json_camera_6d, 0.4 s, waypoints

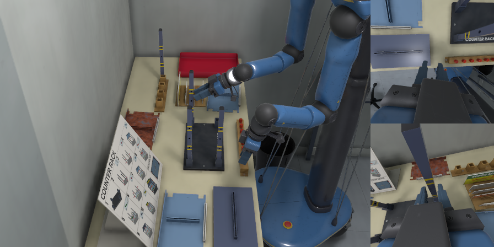R 53 -126 1833, -85 39 37, 5 -63 78, 29. L 214 125 1537, -23 69 68, 26 -64 73, 25. Base. Camera 1246, 0 -78 -63
{"right": {"position": [0.053, -0.126, 1.833], "rotation": [-0.530, -0.675, -0.513, 0.048, -0.628, 0.777], "gripper": 0.029}, "left": {"position": [0.214, 0.125, 1.537], "rotation": [-0.938, -0.346, 0.027, 0.256, -0.635, 0.729], "gripper": 0.025}, "base": [0.000, 0.000, 0.000]}

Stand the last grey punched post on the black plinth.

{"right": {"position": [0.058, -0.180, 1.863], "rotation": [-0.558, -0.656, -0.509, 0.039, -0.633, 0.773], "gripper": 0.029}, "left": {"position": [0.214, 0.124, 1.537], "rotation": [-0.939, -0.344, 0.028, 0.254, -0.634, 0.730], "gripper": 0.025}, "base": [0.000, 0.000, 0.000]}
